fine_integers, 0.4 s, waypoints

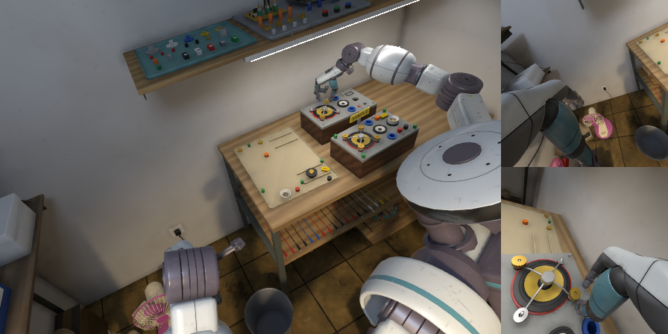R 870 -566 138, -1 0 -100, 90 45 0, 15, tips 22 33 153, 23 83 155, 9 54 93. L 514 456 292, 0 0 -100, -100 0 0, 119, tips 21 14 152, 30 -130 154, 6 -130 154. Base. Camera 130 503 944, 59 -42 -69, -69 -71 -16
86959,-56631,13771,-16500,-26641,-11,1490,2152,3334,15295,2275,8324,15453,874,5403,9273,51401,45568,29219,22213,-22213,-33,11900,2137,1351,15194,2994,-12959,15360,580,-13011,15448,0,0,0

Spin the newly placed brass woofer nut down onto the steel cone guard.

86954,-56348,13971,-16583,-26700,-46,1501,2188,3266,15346,2213,8299,15440,871,5403,9282,51198,45596,29259,22215,-22210,-10,11900,2137,1351,15194,2994,-12957,15361,580,-13009,15449,-2,5,-1
